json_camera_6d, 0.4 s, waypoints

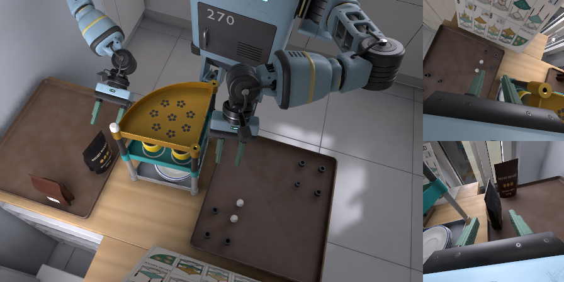R -338 -53 1067, -28 96 -5, -96 -28 8, 66. L 42 45 848, -12 82 55, -99 -15 1, 38. Base. Camera 1931, 5 -47 -88
{"right": {"position": [-0.338, -0.053, 1.067], "rotation": [-0.066, -0.073, -0.995, -0.957, -0.276, 0.084], "gripper": 0.066}, "left": {"position": [0.042, 0.045, 0.848], "rotation": [-0.094, 0.544, -0.834, -0.988, -0.154, 0.010], "gripper": 0.038}, "base": [0.000, 0.000, 0.000]}

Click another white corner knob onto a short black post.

{"right": {"position": [-0.338, -0.053, 1.068], "rotation": [-0.067, -0.072, -0.995, -0.957, -0.276, 0.084], "gripper": 0.066}, "left": {"position": [0.074, 0.124, 0.973], "rotation": [0.022, 0.585, -0.811, -0.999, -0.027, -0.047], "gripper": 0.038}, "base": [0.000, 0.000, 0.000]}
